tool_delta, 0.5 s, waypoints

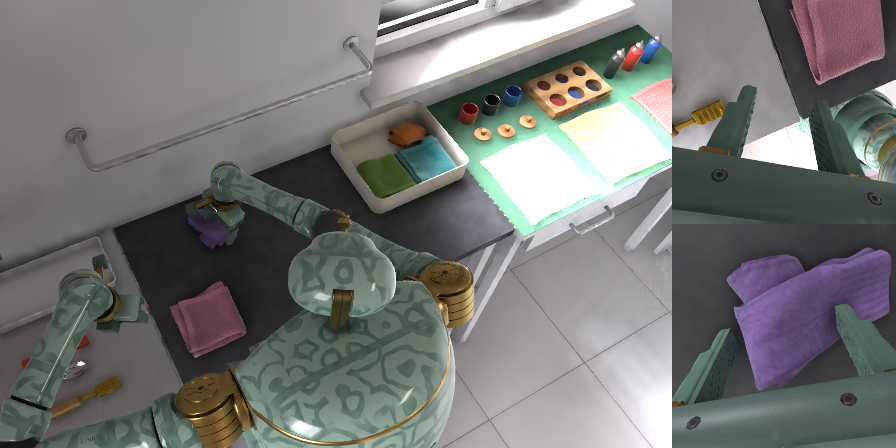R -214 1421 930, -17 99 0, -68 -12 72, 81. L -346 1244 585, 16 95 25, 99 -15 -7, 45. Base. Camera 1451, 5 83 56, 100 -6 0

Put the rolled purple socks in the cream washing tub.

R500500507 L501500500501501500500 B500500500
